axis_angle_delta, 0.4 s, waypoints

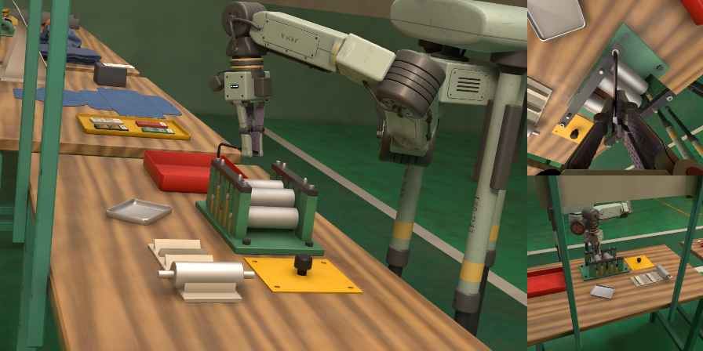R 586 17 153, -10 15 -98, -83 -56 0, 3. Base. Camera 1220 1563 474, -39 -90 -22, -92 37 13

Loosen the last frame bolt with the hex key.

position: -2.2 -2.6 0.0; rotation: -0.01 0.01 1.00 28.1; gripper: 0.0
